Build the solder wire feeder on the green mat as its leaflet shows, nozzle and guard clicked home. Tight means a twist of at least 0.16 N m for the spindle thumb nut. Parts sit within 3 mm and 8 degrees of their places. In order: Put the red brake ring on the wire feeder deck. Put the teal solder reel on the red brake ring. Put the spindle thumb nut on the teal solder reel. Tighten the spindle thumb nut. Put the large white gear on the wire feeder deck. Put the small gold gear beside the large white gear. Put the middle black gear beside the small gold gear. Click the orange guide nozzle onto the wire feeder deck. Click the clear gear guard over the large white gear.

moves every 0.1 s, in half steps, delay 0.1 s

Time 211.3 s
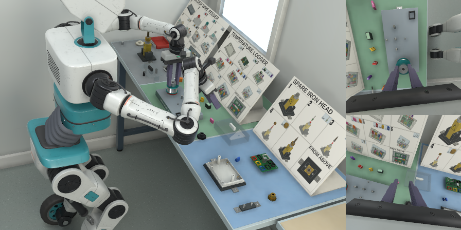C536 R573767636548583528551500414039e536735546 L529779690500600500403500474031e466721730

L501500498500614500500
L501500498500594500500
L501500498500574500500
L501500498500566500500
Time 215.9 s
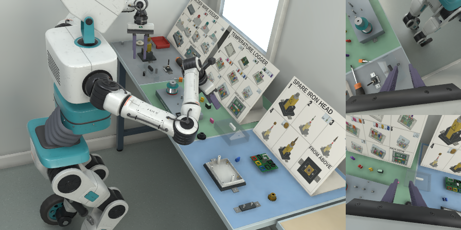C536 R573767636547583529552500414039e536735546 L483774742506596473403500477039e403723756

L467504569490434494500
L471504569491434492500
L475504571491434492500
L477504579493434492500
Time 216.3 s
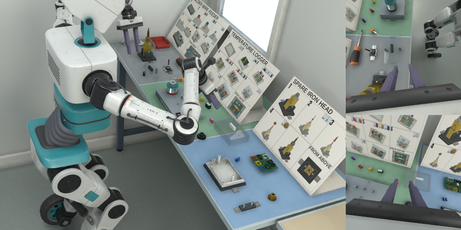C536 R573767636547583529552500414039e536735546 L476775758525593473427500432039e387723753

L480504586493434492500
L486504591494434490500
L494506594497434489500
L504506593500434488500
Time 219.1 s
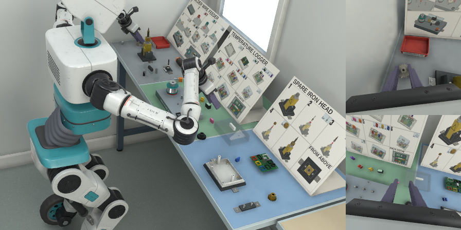C536 R573767636548583528551500414039e536735546 L483793824545579542568500427031e392727754

hold
hold
hold
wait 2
L500482500
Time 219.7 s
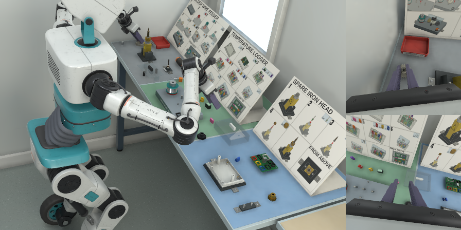C536 R573767636548583528551500414039e536735546 L483792824545579541568500427018e392727754

L499462497
L489438487
L478426471
L464436447500506500500
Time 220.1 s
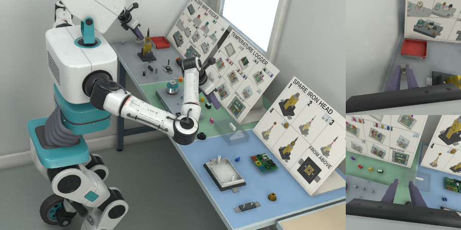C536 R573767636548583528551500414039e536735546 L482782822545579542568500427018e387724753

L454458424500512500500
L452478412498514499500
L457492403497516501500
L475498395497514501500
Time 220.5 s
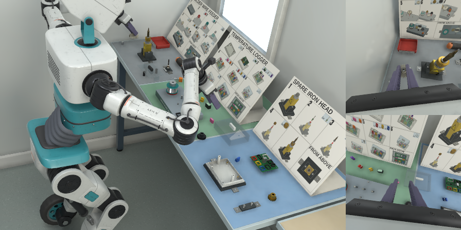C536 R573767636548583529551500414039e536735546 L472774805548579539562500422018e370720746

L496498391497512501500
L515498391499510502500
L527498393499510502500
L535496396497512501500
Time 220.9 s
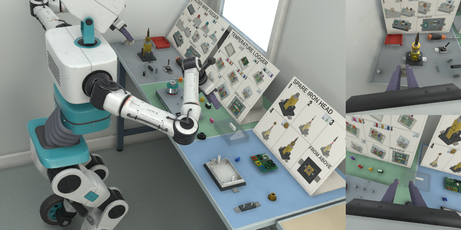C536 R573767636548583528551500414039e536735546 L472773782551579535555501417018e365719743

L541496397498516499500
L548496401498520499500
L552494403498520499500
L555494405499520502500
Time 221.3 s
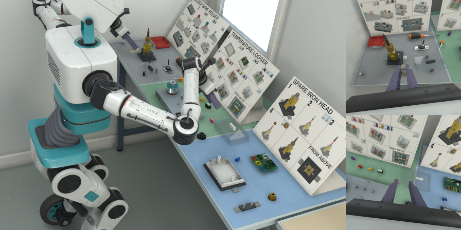C536 R573767636548583528551500414039e536735546 L482772760555579527545500411018e371720747

L557494406499518502500
L560494408498516499500e579512532
L562494409499516497500e587506530
L564494410500516500500
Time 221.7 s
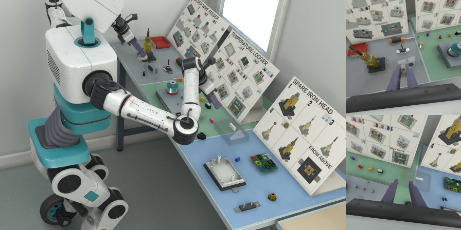C536 R573767636548583528551500414039e536735546 L495770739558579520533500405018e388723753

L563494412500516500500
L565494413498514499500
L565494413498514499500
L565494413500514500500e611502493
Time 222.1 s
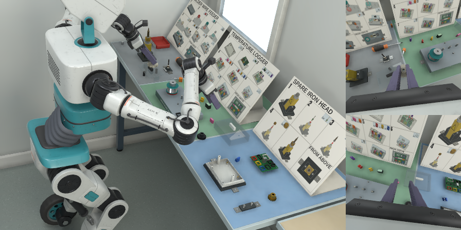C536 R573767636548583528551500414039e536735546 L509769719559579513522499402018e413725756

L565494413501514498500e610494483
L565494413501514498500
L565494413498512499500
L565492413498512499500
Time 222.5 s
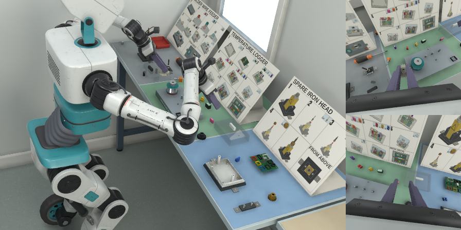C536 R573767636548583528551500414039e536735546 L523768700560579507512500401018e437725750

L564494414500514500500
L559494419501518498500
L554496423499520497500e561494459
L547502435498514499500
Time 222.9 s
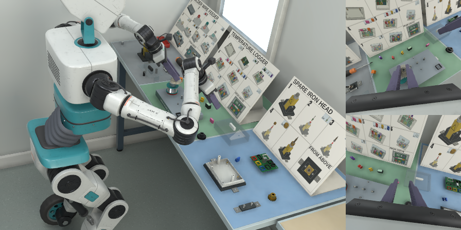C536 R573767636548583528551500414039e536735546 L537767681561579500500500400018e454724740

L540510447498506499500
L529524462
L521534473
L512536484
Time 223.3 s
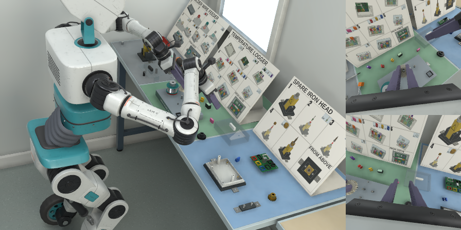C536 R573767636548583528551500414039e536735546 L545770670561579497496500400018e462726734

L508536491
L505526496
L501516498
L498508499
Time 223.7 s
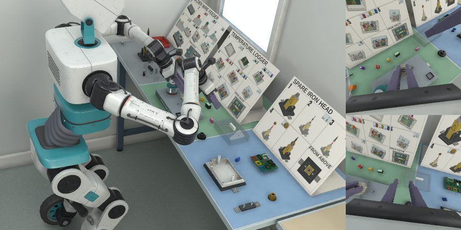C536 R573767636548583528551500414039e536735546 L546777668561579497496499400018e463730732

L500504500
hold
hold
hold
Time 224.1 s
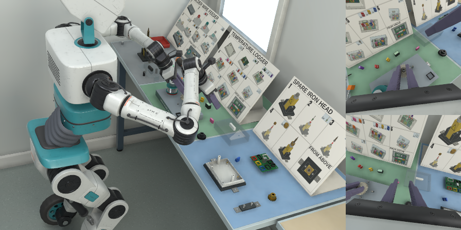C536 R573767636548583528551500414039e536735546 L546778668561579497496499400018e463730732

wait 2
L498502499
L496506500
L497510501
L500512500
L500516500
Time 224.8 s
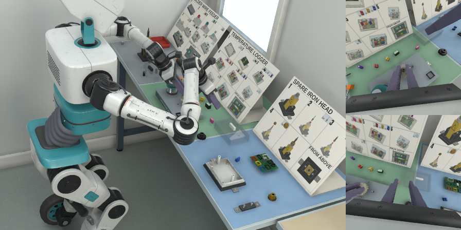C536 R573767636548583528551500414039e536735546 L546780668561579497496499400018e463731732

L500518500
L498520499
L499518497
L499514497
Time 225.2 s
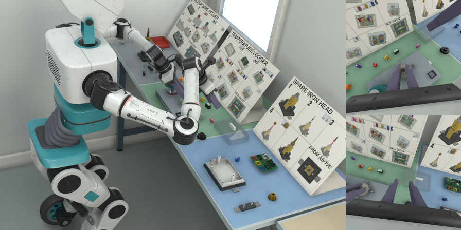C536 R573767636548583528551500414039e536735546 L546784668561579497496500400018e462733732

L499510497
hold
hold
L498500499500500500510
hold
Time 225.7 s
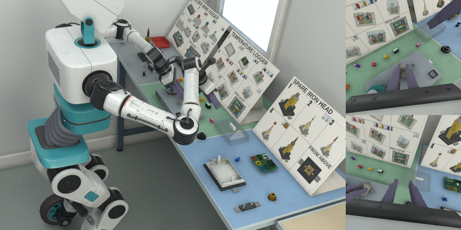C536 R573767636548583528551500414039e536735546 L546785668561579497496500400018e462734732

hold
hold
hold
hold
